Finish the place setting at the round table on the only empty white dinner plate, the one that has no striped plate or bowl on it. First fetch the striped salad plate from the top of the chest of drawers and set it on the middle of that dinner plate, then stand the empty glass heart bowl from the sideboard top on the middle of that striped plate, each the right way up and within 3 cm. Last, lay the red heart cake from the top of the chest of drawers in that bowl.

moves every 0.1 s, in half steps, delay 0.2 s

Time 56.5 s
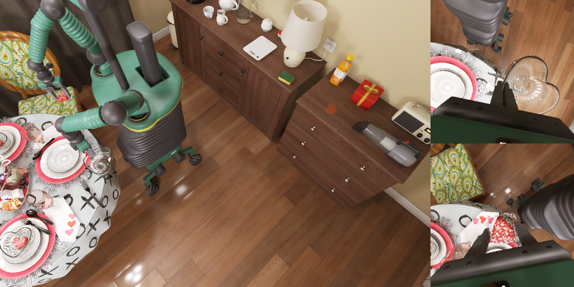C563 R273813489500600500597500523063e320688518 L336813395507600493568490427004e401710391

L483500511499506498500
L459504521499512498500
L433508532499518498500
L417512540498524501500
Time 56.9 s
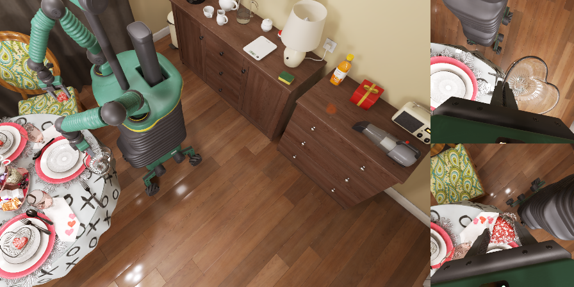C563 R274813489500600500597500522063e320688518 L335814396506600493566491426004e399710390

L408516545498526501500
L408516545498526501500
L408514545498526501500
L408514545498528501500
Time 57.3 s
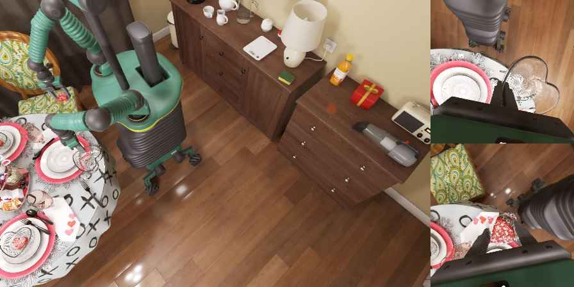C563 R273813489500600500597500523063e320688518 L318817403506600492554490416004e382715387

L408516545500528500500
L408516545500526500500
L407514544499526503500
L407514544499526503500
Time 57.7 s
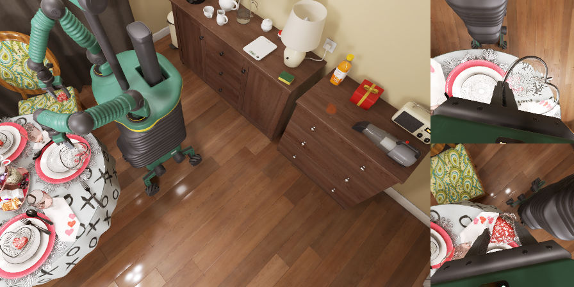C563 R273813489500600500597500522063e320688518 L298822412504600492536491407004e362724388

L410520544498526501500
L411526543498526501500
L425546535499522503500
L443568526499516503500
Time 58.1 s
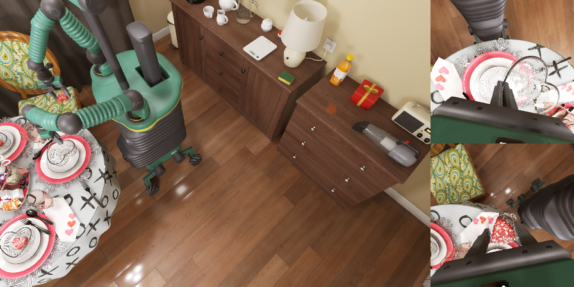C563 R273813489500600500597500522063e320688518 L279827421503600492518491402004e344735395

L468586513
L488592503497504502500
L499584498
L503568498
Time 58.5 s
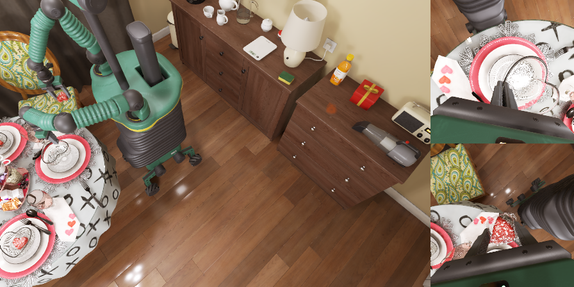C563 R273813489500600500597500522063e320688518 L266841427502600492505491401004e333748403

L503546498
L503528498
L504510500
hold
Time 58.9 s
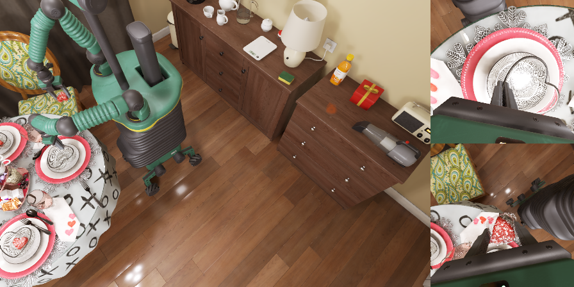C563 R273813489500600500597500522063e320688518 L265857427501600491504491401004e330757404

hold
L502494499500500500500
hold
hold
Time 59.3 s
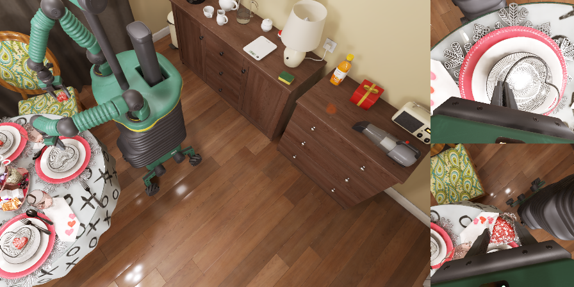C563 R273813489500600500597500522063e320688518 L266859427501600491505491401004e330758404

L504498500501500502522
hold
L504498500500500500500
hold
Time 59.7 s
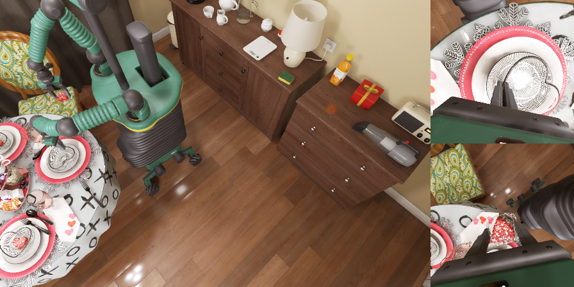C563 R273813489500600500597500522063e320688518 L265859427500600491505491400004e330758404

L502498499
hold
hold
hold
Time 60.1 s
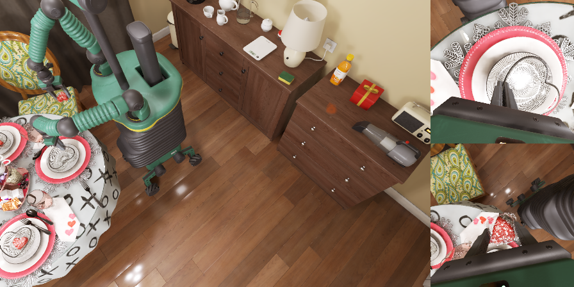C563 R273813489500600500597500522063e320688518 L265859427500600491505491401011e330758404

hold
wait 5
L503484501
L502462503
L505434504501500502503
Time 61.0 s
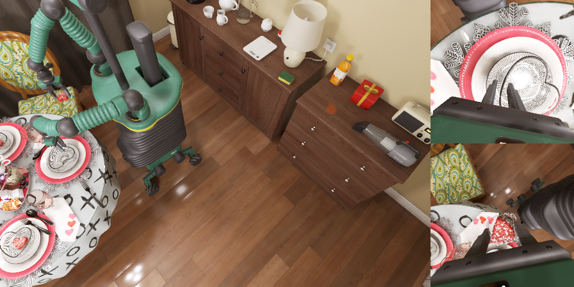C563 R273813489500600500597500522063e320688518 L266859427500600491505491400026e330758404

L506410506
R503498489 L520402495500500500504
R501504467500496500500 L542408481
R499512442500494500500 L565428464499500498504
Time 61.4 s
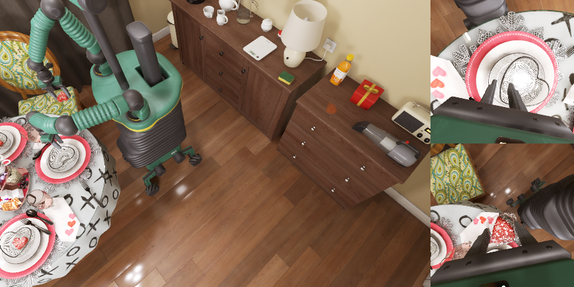C563 R273813489500600500597500522063e320688518 L266847428499600492505492400029e332750402

R497518419500492500500 L583452451
R496520406500490500500 L592468443502500499504
R495520402499488503500 L595476441
R494522400499490503500 L595480441501500497505
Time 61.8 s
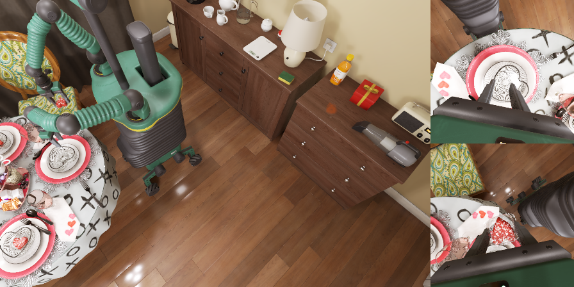C563 R272816478500600500597500526063e313691513 L278832422499600491505491401037e344737394

R494522400498490501500 L596480443
R495522402498490501500 L594480444501498497504
R493522401498488501500 L593478442
R493522401498488501500 L595478441500500500504
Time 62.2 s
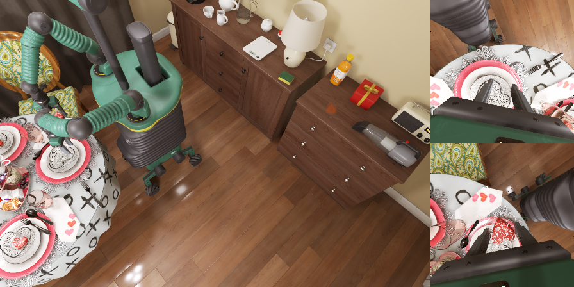C563 R271821457500600500594500534063e304697501 L297828409499600491504491400046e363729385

R493520401498490501500 L593478442
R495520402498490501500 L593480445501500497504
R494522403498490501500 L588480448
R491528409498490501500 L574484456
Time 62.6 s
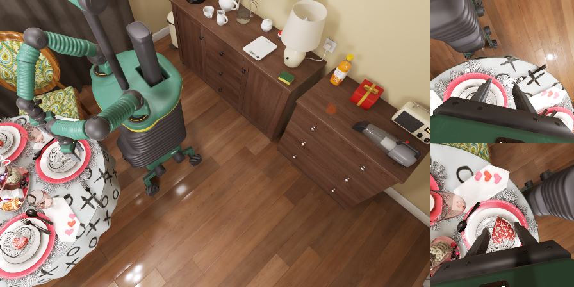C563 R269827436500600501591500541063e298707488 L316824397499600491505491400054e385722382

R492538423498490501500 L554486469
R495542447 L532490483
R496540474 L513494494
R497528495
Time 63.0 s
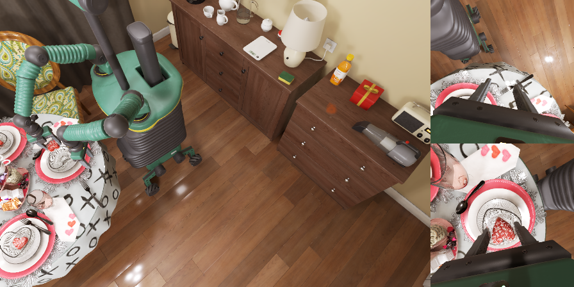C563 R268833416500600501588499548063e295721475 L332821387500600492505492400058e402719383

hold
hold
hold
hold
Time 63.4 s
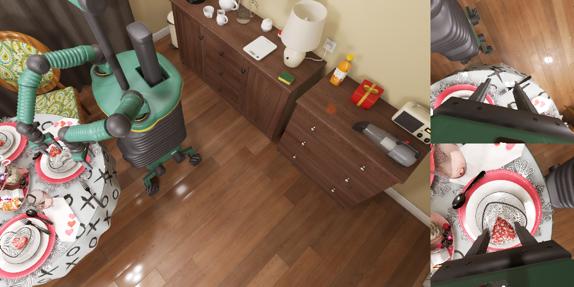C563 R267840413500600501587500548063e294727472 L333820386500600492505492400058e404719383

L501498502
hold
R499496503
R498496504
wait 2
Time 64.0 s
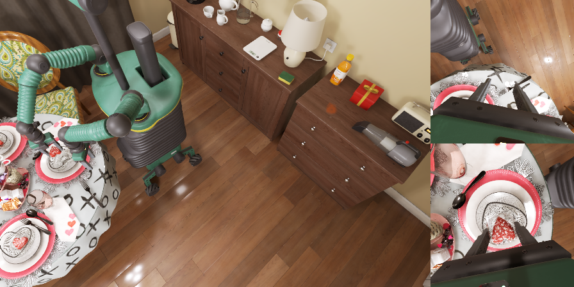C563 R267840413500600500588500548063e294726472 L333820386500600492505492400058e404719383

hold
R501520502500498500500
R501544502
R500562504
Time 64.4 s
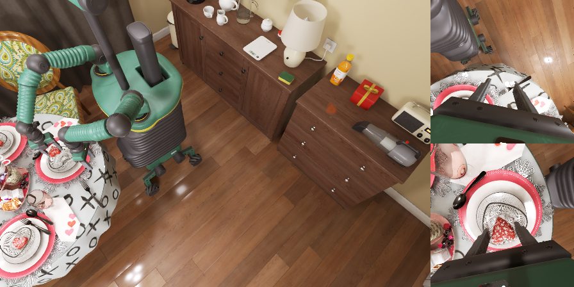C563 R267840413500600500587500548063e294726472 L333820386500600492505492400058e404719383

R499570506
R500570504
R500562504497500499500
R499546503
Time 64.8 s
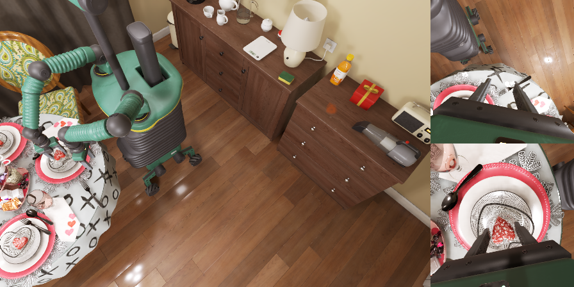C563 R267854413500600501587500549063e292734469 L333820386500600492505492400058e404719383

R499528503
R502512503
hold
hold
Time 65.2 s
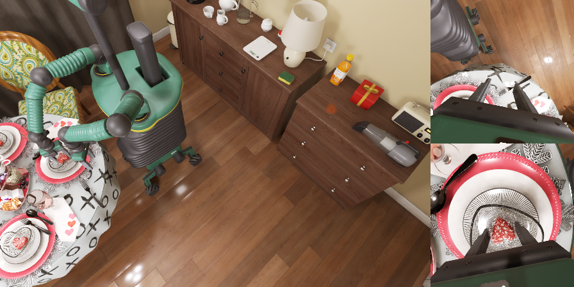C563 R267863413500600500587500549063e290742467 L333820386500600492505492400058e404719383

hold
hold
R499498503500500500512
hold
hold
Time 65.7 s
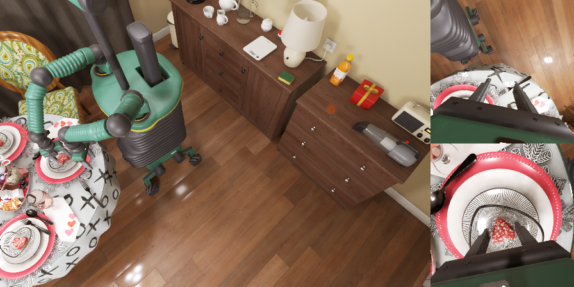C563 R267864413500600500587500549063e290742466 L333820386500600492505492400058e404719383

R501496502
hold
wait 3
R499484503
R499462503
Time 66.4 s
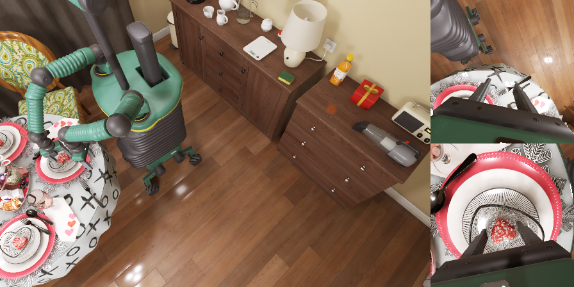C563 R267864413500600500587500549075e290742466 L333820386500600492505492400058e404719383

R499440503500500500504
R499426503
R502412503500500500509
R506398506
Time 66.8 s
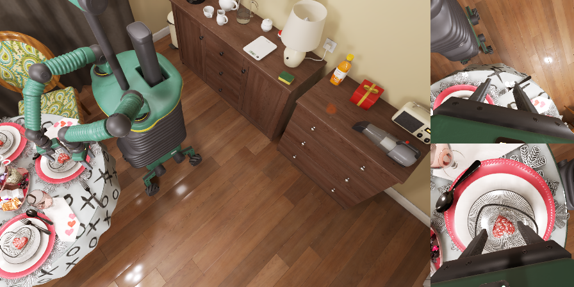C563 R267855413500600500587500549079e291737468 L333820386500600492505492400058e404719383

R517392516502500499508
R530394526
R543404535502500499507
R551416541
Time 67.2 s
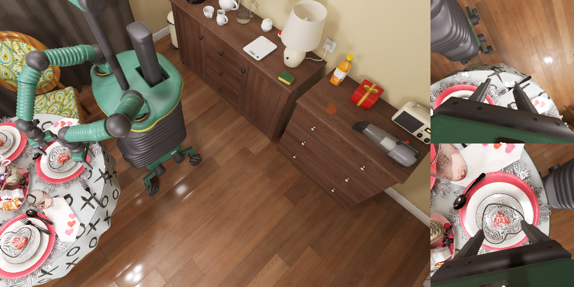C563 R269834415500600500587500549096e294723474 L333820386500600492505492400058e404719383

R550432539
R539450532
R524470520
hold
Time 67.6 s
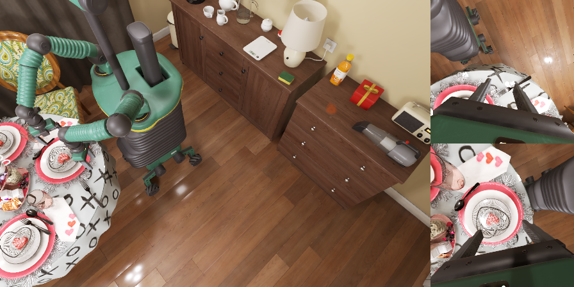C563 R279818422500600500587500549103e302708483 L334820386500600492505492400058e404719383

R502496503500500500503
hold
hold
hold
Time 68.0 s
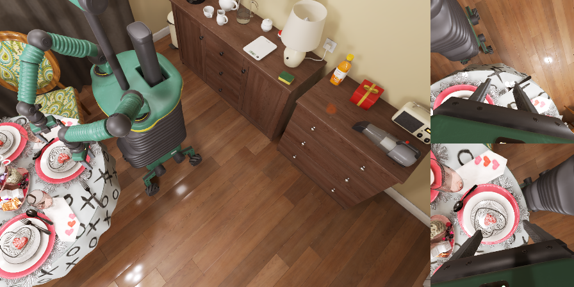C563 R281816424500600500587500549106e304705486 L333820386500600492505492400058e403719383

hold
R499498503
hold
hold
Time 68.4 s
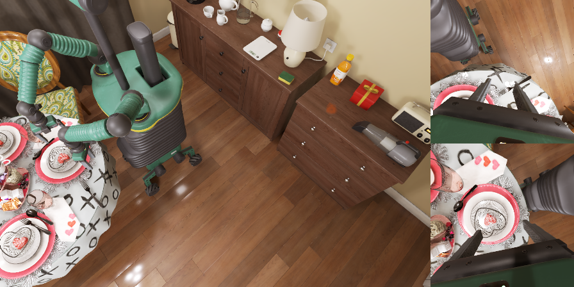C563 R281816424500600500587500549106e304705486 L333820386500600492505492400058e404719383

hold
hold
hold
hold
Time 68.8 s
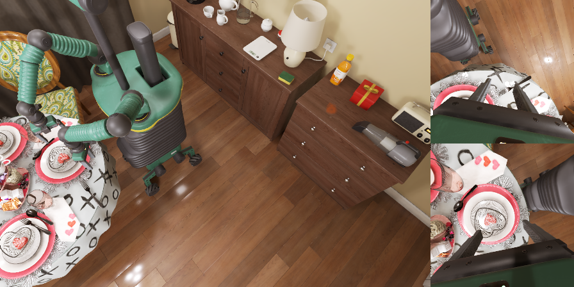C563 R281816424500600500587500549106e304705486 L333820386500600492505492400058e404719383

hold
hold
hold
hold
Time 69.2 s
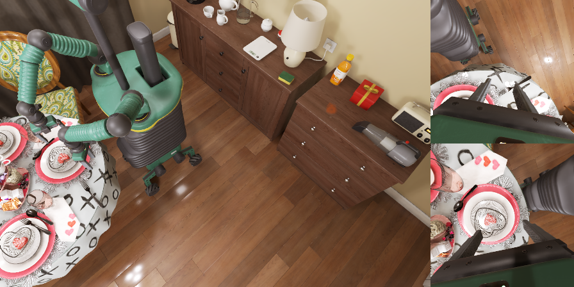C563 R281816424500600500587500549106e304705486 L333820386500600492505492400058e404719383

done
